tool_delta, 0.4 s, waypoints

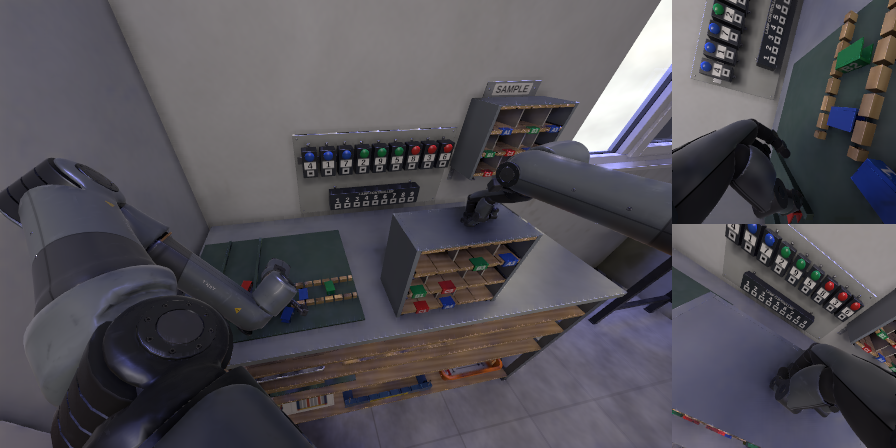R 357 364 451, -3 99 -16, -5 16 99, 0, tips 37 65 100, 25 45 63, 6 40 65, -13 37 59. L -198 571 438, -53 82 21, -19 13 -97, 29, tips 17 -15 124, 26 -77 125, 6 -44 74, -13 -40 67. Base. Head 37 38. Camera 644, 0 61 79, 100 0 0

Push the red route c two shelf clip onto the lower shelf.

R497501526506498500500t500484515i500500499m500500500r500500501 L431491556478506470499t499500500i500500500m500500500r500500499 B500500500
